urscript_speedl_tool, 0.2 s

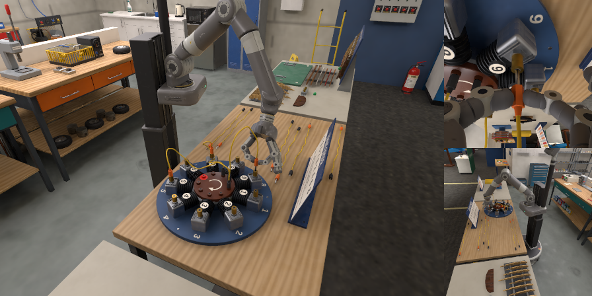R 139 658 872, -23 84 -50, 88 -4 -47, 9, tips 0 -17 157, 30 95 176, 0 15 161, -30 95 176. Base. Camera 1644, 0 56 83, 100 0 0

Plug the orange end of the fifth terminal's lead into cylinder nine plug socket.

speedl(in_tool([0.012, 0.000, 0.021, -0.03, 0.00, 0.02]), a=5)
rq_move(255)
set_thumb([0.000, 0.000, 0.000])
set_index([0.000, 0.000, 0.000])
set_middle([0.000, 0.000, 0.000])
set_ring([0.000, 0.000, 0.000])
set_base([0.000, 0.000, 0.00])
